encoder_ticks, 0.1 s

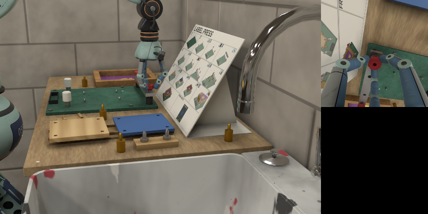R joints -2 27 100 0 45 -162, 487 18 78, 0 0 -100, -96 27 0, 26, tips 0 -21 146, 18 10 146, -18 10 146. Torso joints 268. Base. Camera 266 -1184 391, 20 93 -30, 98 -21 1
2024,2350,3191,2044,2558,208,26,0,-21,146,18,10,146,-18,10,146,268,0,0,2048

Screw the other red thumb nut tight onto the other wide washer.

2026,2349,3193,2045,2558,517,11,0,-13,143,7,4,141,-8,5,141,268,0,0,2048
